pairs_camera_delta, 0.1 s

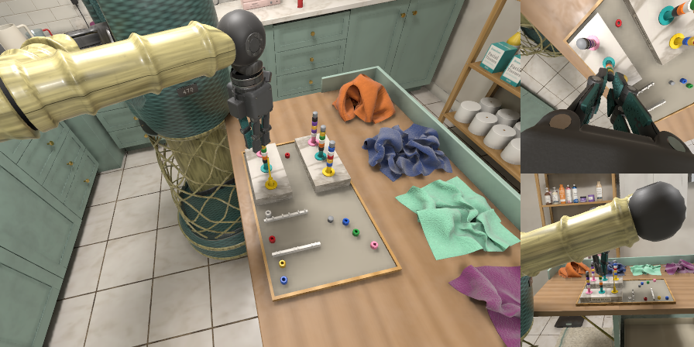R -7 -81 620, 12 66 74, 70 47 -53, 12. Camera 1383, -11 -66 -75

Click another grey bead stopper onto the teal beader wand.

position x=+0 y=+1 z=+1 grip=+10
